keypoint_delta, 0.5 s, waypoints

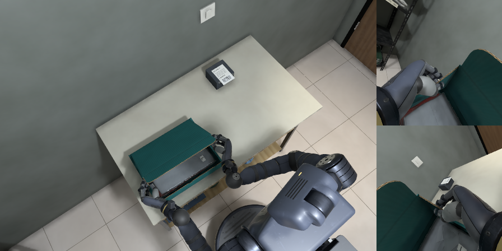R 19 1316 530, -78 18 59, 60 -1 80, 0, tips 16 40 123, 22 53 126, 6 53 126, -12 53 119, -28 55 109. L -266 1319 336, -26 19 94, 96 1 27, 0, tips 16 -42 123, 22 -56 126, 4 -55 124, -12 -51 120, -27 -52 110. Base. Camera 2336, -6 91 41, 100 6 0

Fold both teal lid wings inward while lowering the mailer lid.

R516526485496506492500507500t500498500i500503500m498502500r500503500l500503500 L521516502464503489466504483t505469482i496531484m501508496r500502499l500500500 B500500500
